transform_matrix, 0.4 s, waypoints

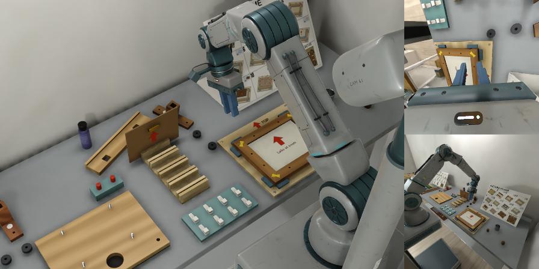R 547 -65 142, -37 -1 -93, 93 2 -37, 22. Base. Camera -302 644 1224, 55 -40 -73, -58 -81 0
matrix: -0.020 0.930 -0.368 0.547 1.000 0.017 -0.011 -0.065 -0.004 -0.368 -0.930 0.142; gripper: 0.022
base: 0.000 0.000 0.000

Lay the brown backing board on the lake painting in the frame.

matrix: -0.018 0.990 -0.138 0.612 1.000 0.018 -0.004 0.062 -0.001 -0.138 -0.990 0.183
